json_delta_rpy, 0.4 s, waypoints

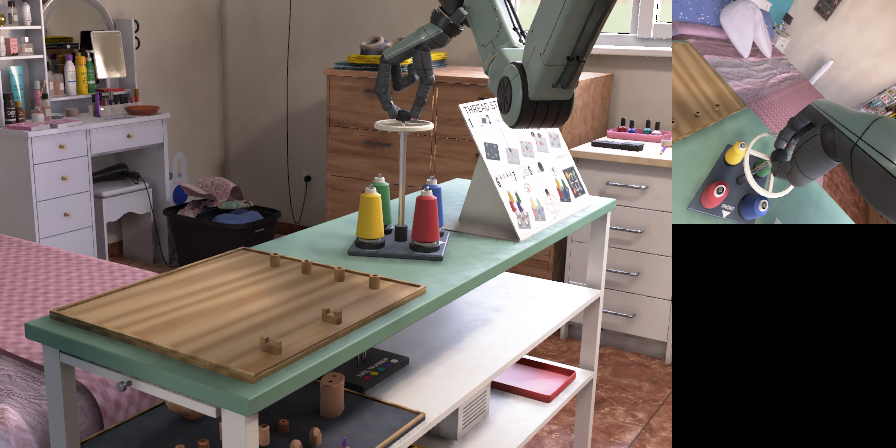R 582 -342 270, 0 1 -100, 96 27 1, 19, tips 19 35 149, 31 73 150, 8 73 150, -14 52 67. Base. Camera -245 1083 464, 55 -80 -25, -82 -57 1

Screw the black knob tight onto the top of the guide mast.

{"arm": {"position": {"x": 0.6, "y": 0.2, "z": -1.6}, "rotation": {"roll": 0.0, "pitch": 0.0, "yaw": -9.0}, "grip": 0.04, "thumb": {"thumb_x": 1.3, "thumb_y": 10.0, "thumb_z": -2.2}, "index": {"index_x": -1.2, "index_y": -6.8, "index_z": -2.0}, "middle": {"middle_x": -0.1, "middle_y": -2.6, "middle_z": -1.0}, "ring": {"ring_x": 0.0, "ring_y": -0.7, "ring_z": 0.4}}}
